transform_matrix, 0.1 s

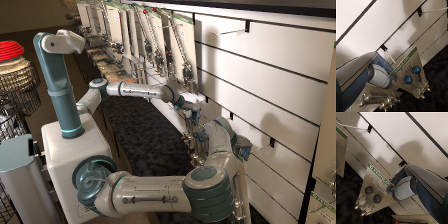R 594 -138 936, 9 2 -100, 98 15 9, 0, tips 17 43 121, 21 56 121, 4 52 122, -12 48 118, -28 51 107. L 613 182 931, 9 -2 -100, -97 21 -9, 0, tips 18 -43 121, 21 -56 121, 3 -51 124, -12 -47 118, -28 -53 107. Camera 28 -730 1564, 39 80 -46, 88 -47 -8
right matrix: -0.150 0.985 0.087 0.594 0.989 0.148 0.022 -0.138 0.009 0.089 -0.996 0.936; gripper: 0.000; thumb: 0.017 0.043 0.121; index: 0.021 0.056 0.121; middle: 0.004 0.052 0.122; ring: -0.012 0.048 0.118; little: -0.028 0.051 0.107
left matrix: -0.211 -0.973 0.090 0.613 -0.977 0.211 -0.018 0.182 -0.001 -0.092 -0.996 0.931; gripper: 0.000; thumb: 0.018 -0.043 0.121; index: 0.021 -0.056 0.121; middle: 0.003 -0.051 0.124; ring: -0.012 -0.047 0.118; little: -0.028 -0.053 0.107

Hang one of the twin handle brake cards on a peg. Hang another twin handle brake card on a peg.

right matrix: -0.155 0.983 0.097 0.592 0.988 0.154 0.019 -0.147 0.003 0.099 -0.995 0.941; thumb: 0.022 0.080 0.096; index: 0.019 0.032 0.111; middle: 0.005 0.043 0.117; ring: -0.011 0.047 0.117; little: -0.028 0.052 0.107
left matrix: -0.212 -0.973 0.094 0.611 -0.977 0.211 -0.019 0.182 -0.001 -0.096 -0.995 0.936; thumb: 0.013 -0.075 0.099; index: 0.020 -0.037 0.114; middle: 0.006 -0.036 0.114; ring: -0.012 -0.046 0.118
